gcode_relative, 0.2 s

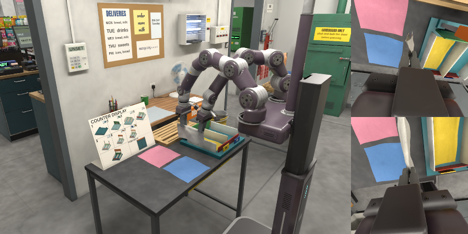R 373 147 200, 23 -1 -97, -1 -100 0, 8. L 509 145 197, 1 0 -100, -1 -100 0, 8. Base. Camera -404 1271 832, 61 -70 -37, -76 -65 -1

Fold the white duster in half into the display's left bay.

T1 G91 G1 X0.1 Y-0.7 Z0.1 A0.0 B0.0 C0.0 S4.6
T2 G91 G1 X0.1 Y-0.6 Z0.1 A0.0 B0.0 C0.0 S4.5
M100 (base) -13.4 -29.8 0.0
